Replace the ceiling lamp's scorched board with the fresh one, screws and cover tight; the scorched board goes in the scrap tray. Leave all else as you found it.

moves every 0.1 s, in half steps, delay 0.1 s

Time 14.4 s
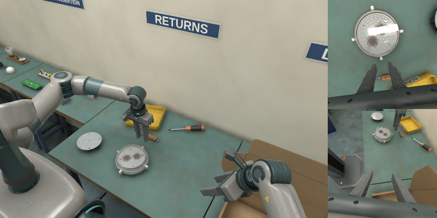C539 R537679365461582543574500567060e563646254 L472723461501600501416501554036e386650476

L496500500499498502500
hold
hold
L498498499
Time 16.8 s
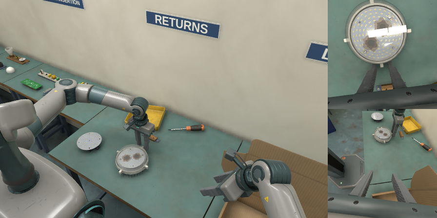C539 R537679365461582543574500567060e563646254 L472737460500600500415500553036e389659475

L498498499500500500464
hold
hold
hold
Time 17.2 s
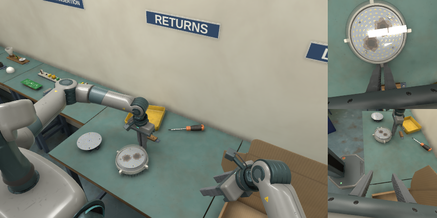C539 R537679365461582543574500567060e563646254 L472737460500600500415500553009e389659475

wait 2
L498500499
L498506499
L496508502500496500500
L491508504500490500500
L484508507500482500500
L478508510500474500500
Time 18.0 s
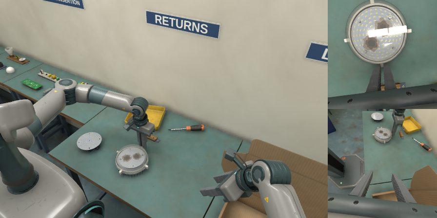C539 R537679365461582543574500567060e563646254 L471737460500600500414500551009e389659475

L470508513500462500500
L459508516500450500500
L450506515500442500500e455502507
L445504512500436500500e450502506
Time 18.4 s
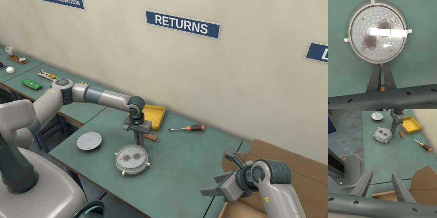C539 R537679365461582543574500567060e563646254 L467737462500600500405500531009e384659475

L448502507500440500500e453498506
L452502503500448500500
L465500501500464500500
hold
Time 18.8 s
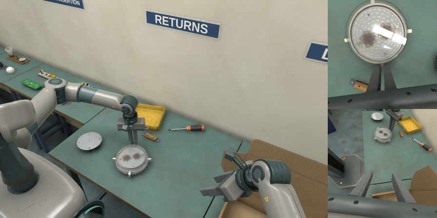C539 R537679365461582543574500567060e563646254 L459737464500600500400500499009e376659476

hold
hold
L496500500500498500500
hold
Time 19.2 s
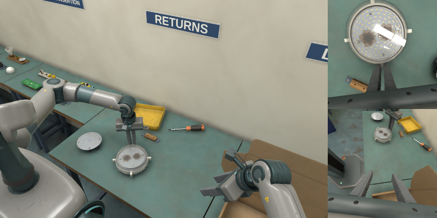C539 R537679365461582543574500567060e563646254 L458737464500600500400500493009e374659476

L496500500
hold
L496500500500500500529
hold
hold
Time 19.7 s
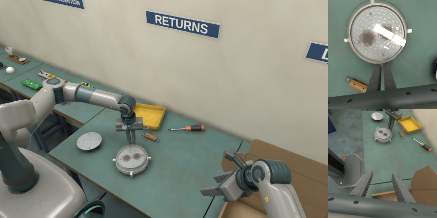C539 R537679365461582543574500567060e563646254 L458737464500600500400500492014e374659476

hold
L500496500500502500500
L502482504500504500500
L508468507500512500500
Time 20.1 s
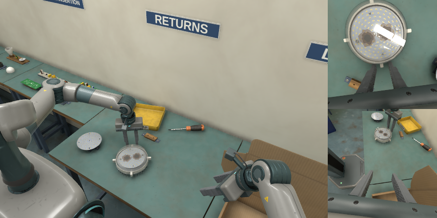C539 R537679365461582543574500567060e563646254 L458737464500600500400500493038e374659476

L525462505500530500500
L542468499500552500500
L565480487500580500500
L579490474500602500500
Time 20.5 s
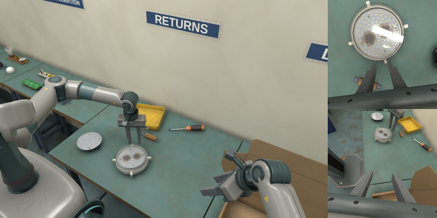C539 R537679365461582543574500567060e563646254 L462732464500600500401500512038e377656476

L588496455500618500500
L585498440500626500500
L573498424501626498500
L556500417501622498500
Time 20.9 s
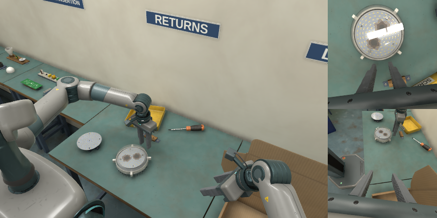C539 R537679365461582543574500567060e563646254 L477732457499600500430500571038e392655474

L538506421501608498500
L522514432500588500500
L507526451500560500500
L496534470500536500500
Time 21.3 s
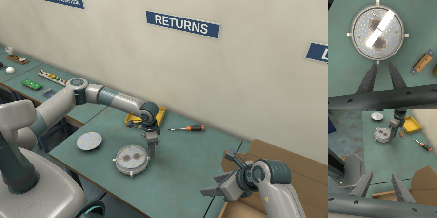C539 R537679365461582543574500567060e563646254 L484733444499600500482500598038e403656471

L492528486
hold
hold
L498498499498500499462
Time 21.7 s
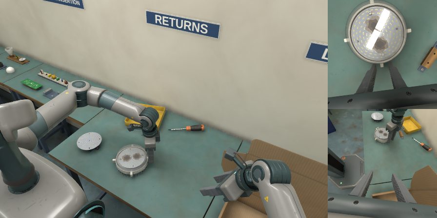C539 R537679365461582543574500567060e563646254 L483737442499600500493500600038e404658470

L498498499
hold
hold
L497498501501496498500
L497500514501482498500e497498501
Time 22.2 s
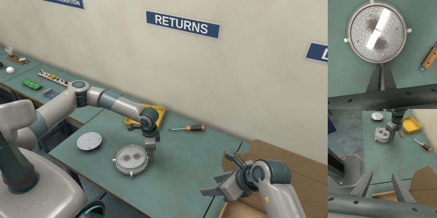C539 R537679365461582543574500567060e563646254 L483737442500600500493500600009e404659470

L493502528500464500500e488496505
L484502548500438500500
L476502562500420500500
L464502567500408500500
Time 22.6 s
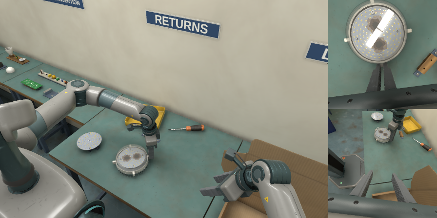C539 R537679365461582543574500567060e563646254 L482737446500600500476500597009e402658471

L452502567500402500500
L443502560500400500500
L435502553500400500500
L428502542502402501500
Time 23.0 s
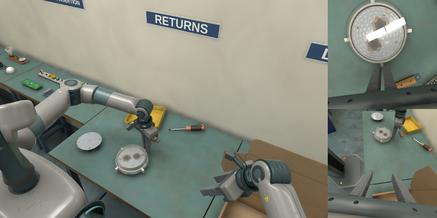C539 R537679365461582543574500567060e563646255 L476737457500600500429500570009e393658474

L422502532502402501500
L417502520500400500500
L414502509500400500500
L414502497500400500500
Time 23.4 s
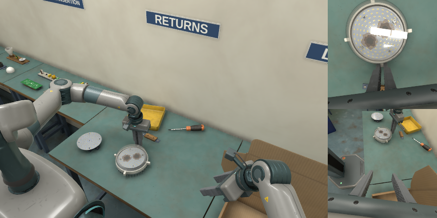C539 R537679365461582543574500567060e563646254 L465737463500600500402500520009e381659476

L416502486499402502500
L418502474499402502500
L424502464497402501500e436504498
L428502452497400501500e442506497
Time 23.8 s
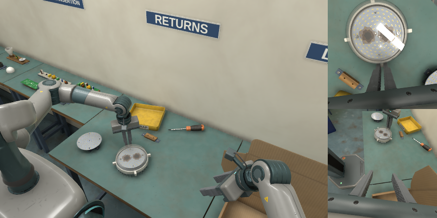C539 R537679365461582543574500567060e563646254 L451737462500600501407501464009e368661477

L436502443498400499500
L445502434497400501500
L455502429497402501500
L466502423497402501500
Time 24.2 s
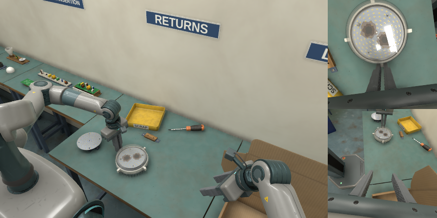C539 R537679365461582543574500567060e563646254 L440737454500600501441501419009e359662476

L475502419498400499500
L487502417498400499500
L499502417498400499500e536530497
L513502417497402501500e557528498
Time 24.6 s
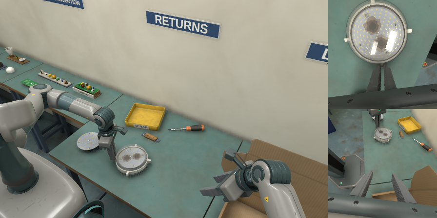C539 R537679365461582543574500567060e563646254 L436737442500600501495501400009e358666475

L523502419498402499500e569532496
L534502425498402499500e577532493
L544502431500400500500
L553500438498400499500
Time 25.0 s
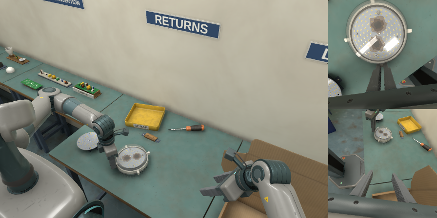C539 R537679365461582543574500567060e563646254 L439737429500600500549500413009e368670475

L560500447498404499500
L557498461498416499500
L548498472500432500500
L530496483500456500500
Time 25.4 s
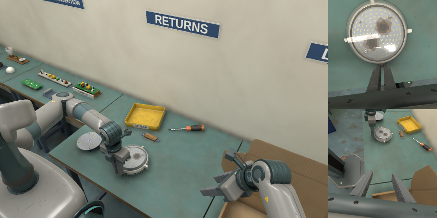C539 R537679365461582543574500567060e563646254 L448737420500600500588500452009e382676473

L514492492
L504488498
L501484498
L498486499501500498500
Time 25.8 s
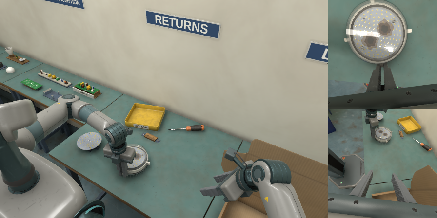C539 R537679365461582543574500567060e563646255 L452736418499600500595501470009e387677471

hold
hold
hold
L500472500
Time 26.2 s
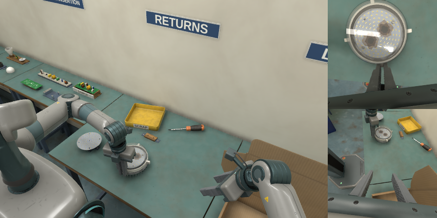C539 R537679365461582543574500567060e563646254 L452735418500600500595500470009e388677472

L508450502500502500500
L541442509500508500500
L579452519500516500500
L610470528501522498500e580466486
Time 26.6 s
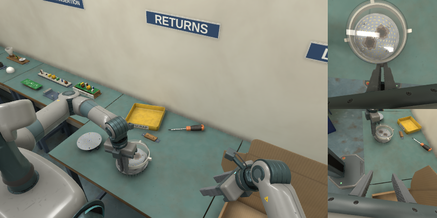C539 R537679365461582543574500567060e563646254 L456728419500600500595500467009e390673472

L627484531501526498500e588474479
L634492535502526497500e591476474
L636496536502526497500
L636498536502526497500
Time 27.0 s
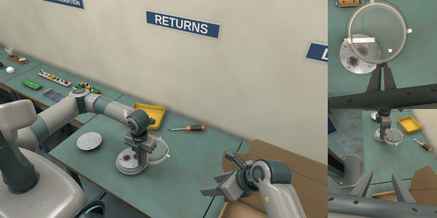C539 R537679365461582543574500567060e563646254 L477725424499600499589501454009e404668469

L633504534502526497500
L617530530504522498500
L594556526504518498500
L557574517
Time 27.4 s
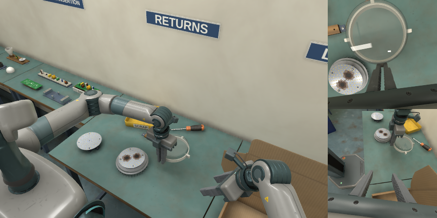C539 R537679365461582543574500567060e563646255 L498728429499600499582501442009e419666463

L527576509502506497500
L505564503
L499548502
L497528501
